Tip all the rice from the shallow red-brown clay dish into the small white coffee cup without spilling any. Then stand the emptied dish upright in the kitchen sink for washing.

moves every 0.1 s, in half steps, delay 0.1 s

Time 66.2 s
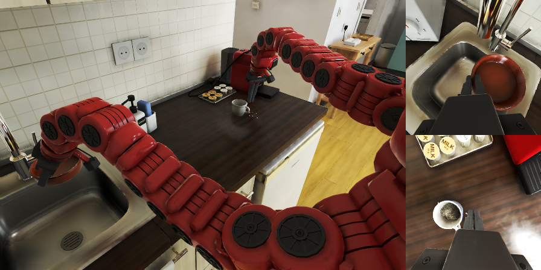C535 R556628500494598517594500535002e576554441 L398616362443581513506488599008e479576330

R501548493
R502530492501504502500
R503520494
hold
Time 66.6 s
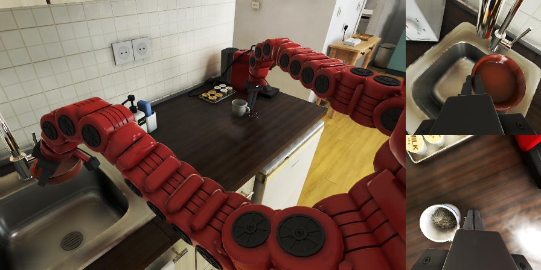C535 R556638499495599516596500530002e576560441 L398616362443581513506488599008e479576330

hold
R502500492500494500500
R504500486499486498500
R506500481497478499500
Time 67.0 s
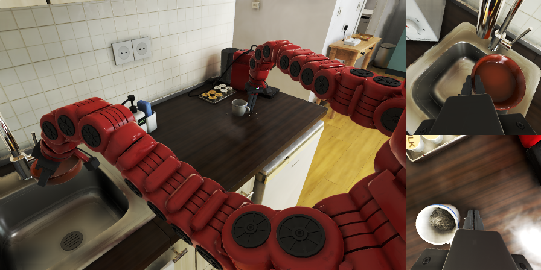C535 R556639499494598517595500530002e576561441 L398616362443581513506488599008e479576330

R506500477497472499500
R509500475497468499500
R510500472496466497500e499488494
R511500474497464499500e499500489
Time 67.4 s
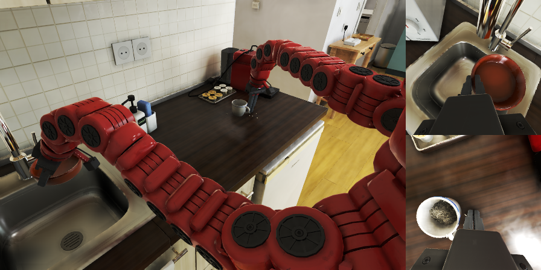C535 R556639497493599515591500542002e576558440 L398616362443581513506488599008e479576330

R510500476499464498500e500520487 Le499498498
R510500476499466498500e501524488 L502494499
R512500480499472498500e503520489
R509500484497480499500
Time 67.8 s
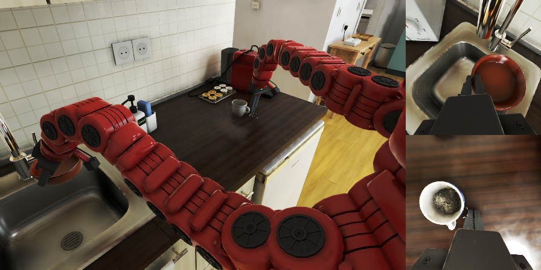C535 R557639494491599512581500559002e576558438 L398616362443581513506488599008e479576330

hold
hold
R504500495
R504500495499500498500
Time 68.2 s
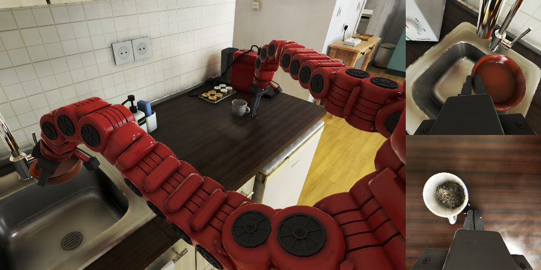C535 R558639492490599511576501566002e576559437 L398616362443581513506488599008e479575330

hold
hold
hold
hold
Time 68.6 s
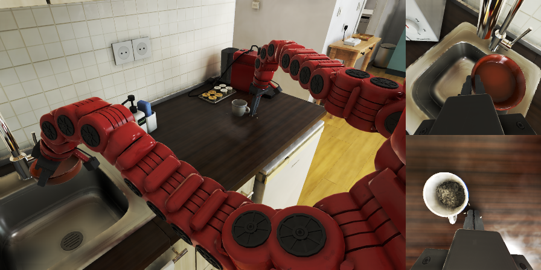C535 R558639492491599511575500566002e576560437 L398616362443581513506488599008e479575330

hold
hold
hold
hold
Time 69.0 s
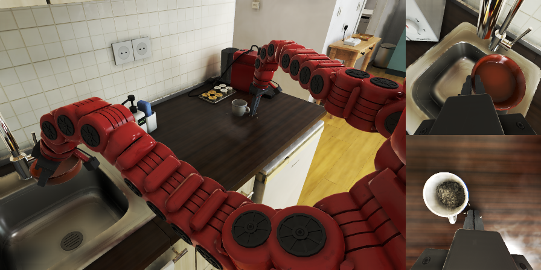C535 R558639492491599511575500566002e576560437 L398616362443581513506488599008e479575330

hold
hold
hold
hold
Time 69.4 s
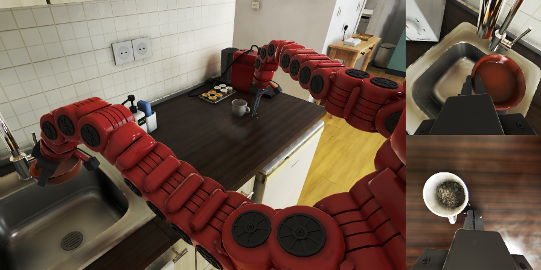C535 R558639492491599511575500566002e576560437 L398616362443581513506488599008e479575330

hold
hold
hold
hold
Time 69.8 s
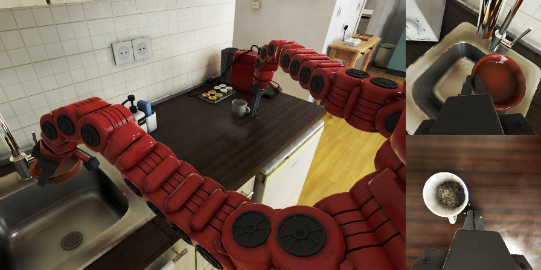C535 R558639492491599511575500566002e576560437 L398616362443581513506488599008e479575330

hold
hold
hold
hold
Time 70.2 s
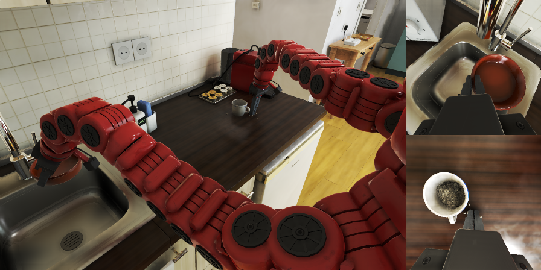C535 R558639492491599511575500566002e576560437 L398616362443581513506488599008e479575330

hold
hold
hold
hold
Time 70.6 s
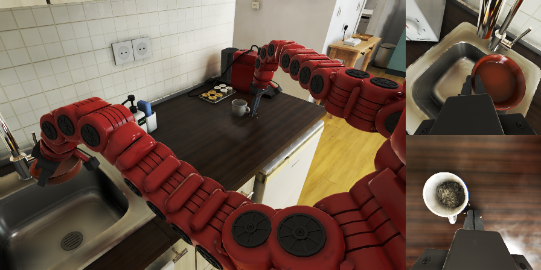C535 R558639492491599511575500566002e576560437 L398616362443581513506488599008e479575330

hold
hold
hold
hold
